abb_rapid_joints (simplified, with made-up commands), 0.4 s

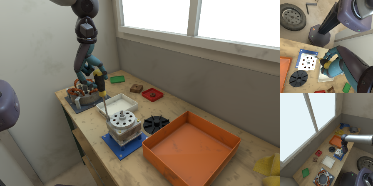R joints 56 20 38 107 -9 66 -172, 413 -159 1118, 45 -12 -88, -81 36 -46, 33, tips 15 23 124, 24 69 125, 6 72 125, -10 40 63, -21 39 57. Torso joints 799. Base. Camera 221 -652 1360, 51 69 -51, 78 -62 -5
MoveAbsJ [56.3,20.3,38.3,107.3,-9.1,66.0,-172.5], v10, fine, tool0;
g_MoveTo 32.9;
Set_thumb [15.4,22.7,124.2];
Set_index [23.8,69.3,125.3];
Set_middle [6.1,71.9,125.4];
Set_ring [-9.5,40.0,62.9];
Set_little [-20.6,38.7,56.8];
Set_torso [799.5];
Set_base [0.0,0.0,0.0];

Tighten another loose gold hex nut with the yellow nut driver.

MoveAbsJ [53.7,19.6,34.7,107.4,-4.1,63.0,-152.3], v40, fine, tool0;
g_MoveTo 17.5;
Set_thumb [16.6,33.9,122.2];
Set_index [22.8,64.4,124.2];
Set_middle [6.1,63.0,122.4];
Set_ring [-9.5,40.0,58.0];
Set_little [-20.5,39.5,53.1];
